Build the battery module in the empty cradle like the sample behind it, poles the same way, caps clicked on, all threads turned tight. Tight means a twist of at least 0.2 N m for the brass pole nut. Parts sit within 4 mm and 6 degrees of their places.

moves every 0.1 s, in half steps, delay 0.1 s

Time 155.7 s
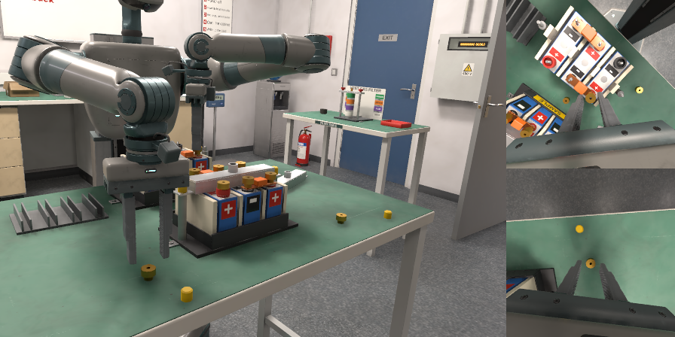C515 R458584408500600500411500454044e392507462 L465561523500600500491500600035e543492555

L497498503498354501500e498474509
L498498501500352500500
L498498501500352500500e494468506
L498498501500354500500
L499498502500354500500e492466509
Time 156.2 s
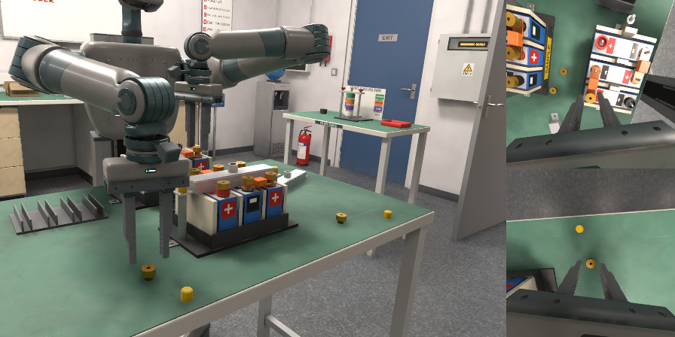C515 R458584408500600500411500454044e392507462 L465561523500600500409500541035e542485557

L499498502500354500500
L499498502500354500500
L498498501500354500500e490466507
L498498501500352500500
L498498501500348500500
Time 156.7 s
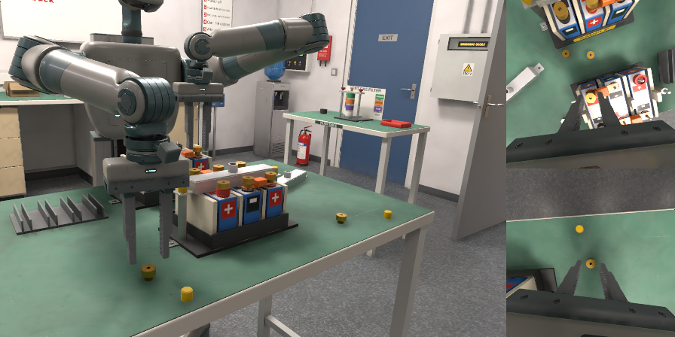C515 R458584408500600500411500454044e392507462 L465561523500600500419500441035e540478559

L499498502500346500500e486462508
L499498502500350500500
L499498502499386498500
L499498502499434498500
hold
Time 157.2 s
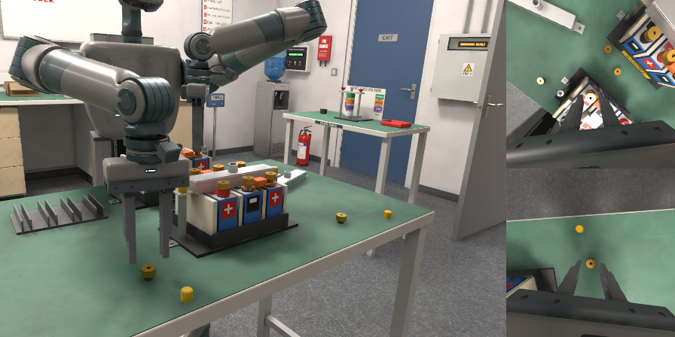C515 R458584408500600500411500454044e393507462 L465560523500600500506500400035e537469561

hold
hold
hold
L498498501500550500465
L498498501500600500500e513532494
L498500501500638500500
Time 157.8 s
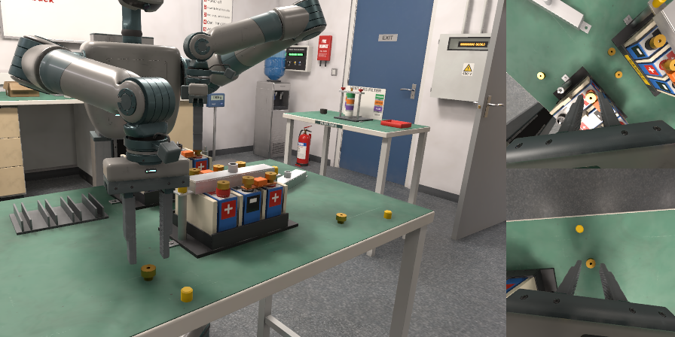C515 R458584408500600500411500454044e393507462 L465560523500600500508500400025e537469561

L498500501500646500500
L498500501500646500500e516542491
L498500501500646500500
L498500501500648500500
L498500501500648500500e512540492
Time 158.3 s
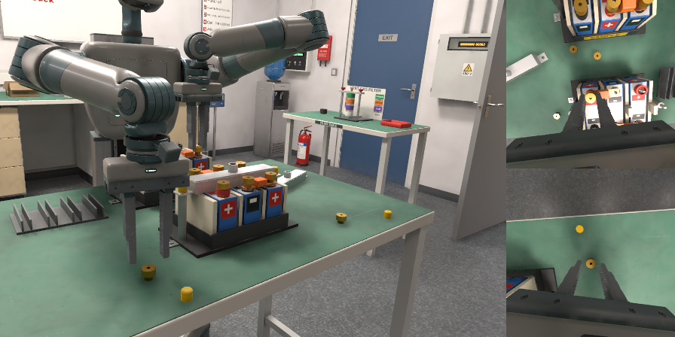C515 R458584408500600500411500454044e392507462 L465560523500600500419500441025e540477559

L498500501500648500500
L498500501500646500500
L498498501500646500500e508538491
L498500501500646500500
L498498501500648500500
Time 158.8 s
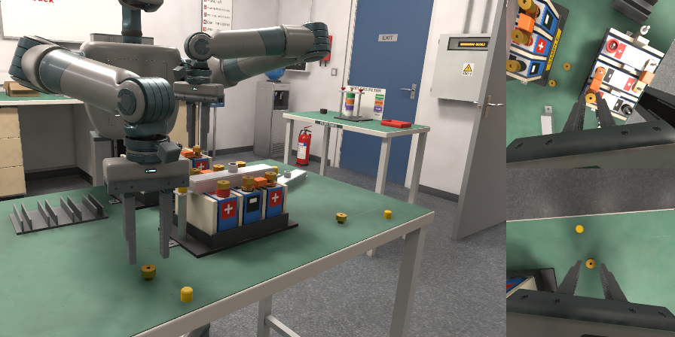C515 R458584408500600500411500454044e392507462 L465561523500600500409500542025e542485557

L498498501500648500500e506536492
L498498501500648500500
L498498501500646500500
L498498501500646500500e506536494
L498498501500646500500
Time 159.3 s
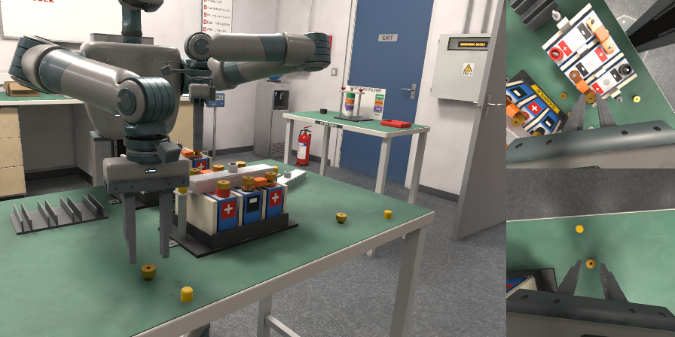C515 R458584408500600500411500454044e392507462 L465561523500600500493500600025e543492555

L498498501500648500500e502530493
L499498502500648500500
L499498502500648500500
L499498502500646500500e503530495
L498498501500646500500
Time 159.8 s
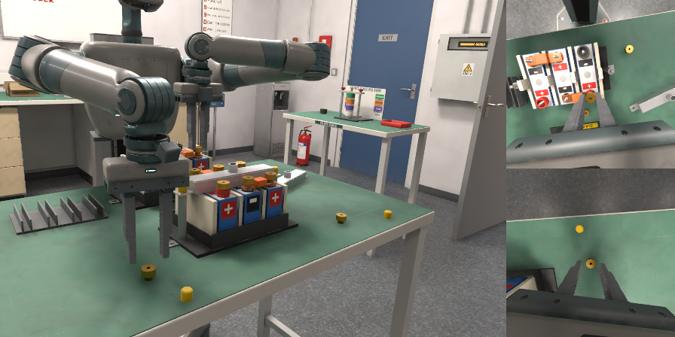C515 R458584408500600500411500454044e392507462 L465561523500600500584500555025e543498554

L498498501500646500500
L498498501500648500500e500534492
L498498501500648500500
L498498501500642500510
L499498502500570500500e504516501
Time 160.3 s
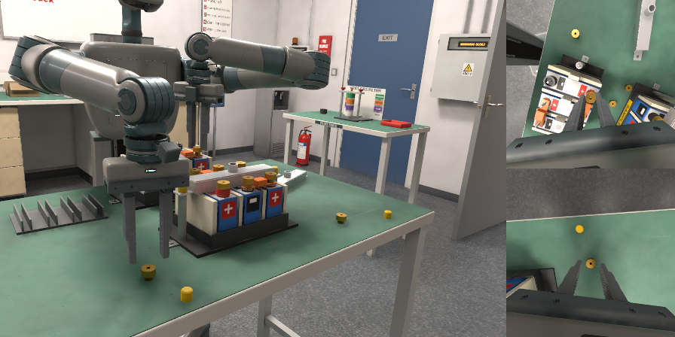C515 R458584408500600500411500454044e392507462 L465561523500600500589500454025e543504552

L499498502498478501500
L499500502500400500500
L497498503500364500500e502474508
L496498501500354500500
L499498502500352500500
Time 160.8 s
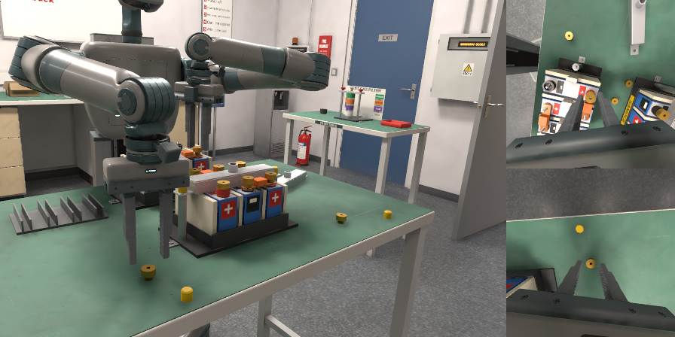C515 R458584408500600500411500454044e392507462 L465561523500600500593500463035e543504552

L499498502500352500500e503474510
L499498502500352500500
L498498501500352500500e500472508
L498498501500352500500
L498498501498352501500e499468511
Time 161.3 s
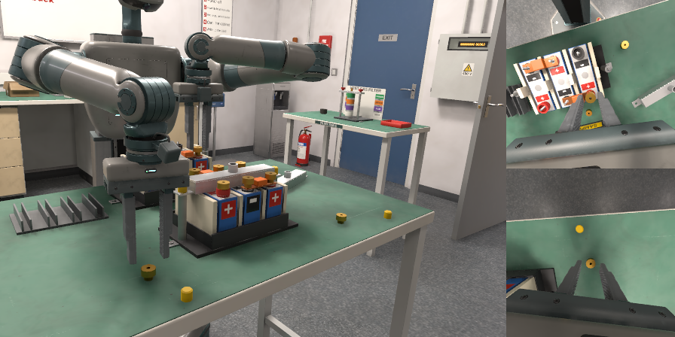C515 R458584408500600500411500454044e392507462 L465561523500600500577500563035e543498554

L499498502498352501500
L497498503498354501500
L497498503500354500500e498472507
L498498501500352500500
L498498501500352500500
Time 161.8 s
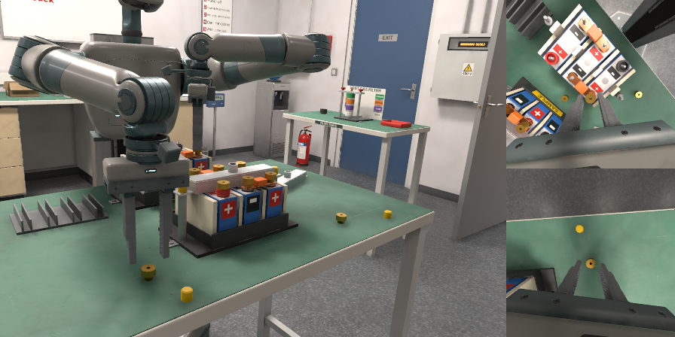C515 R458584408500600500411500454044e392507462 L465561523500600500482500598035e543491556

L498498501500352500500e498472509
L499498502500352500500
L498498501498352501500e495466510
L499498502498352501500
L498498501498354501500e492466509
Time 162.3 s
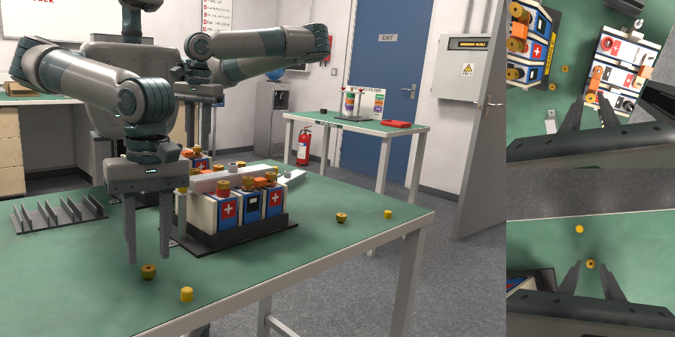C515 R458584408500600500411500454044e392507462 L465561523500600500405500532035e541484557

L499498502500354500500
L498498501500352500500
L498498501500352500500e490466507
L499498502500352500500
L499498502500382500500
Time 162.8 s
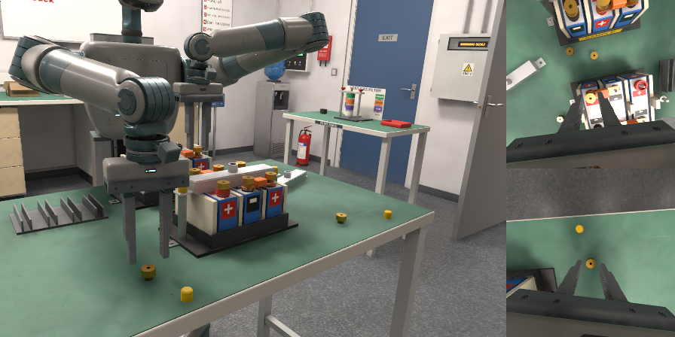C515 R458584408500600500411500454044e393507462 L465561523500600500426500432035e540477559

L497498503500428500500
hold
hold
hold
hold
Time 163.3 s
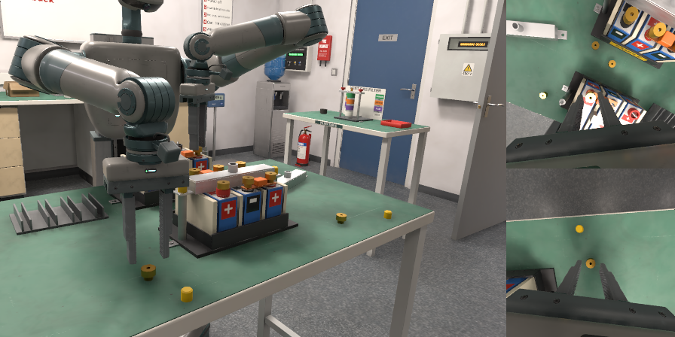C515 R458584408500600500411500454044e392507462 L465561523500600500471500404035e538473560

L498498501500546500465e505512496
L498498501500592500500
L498498501500630500500
L500498500500642500500e512540492
L498498501500644500500
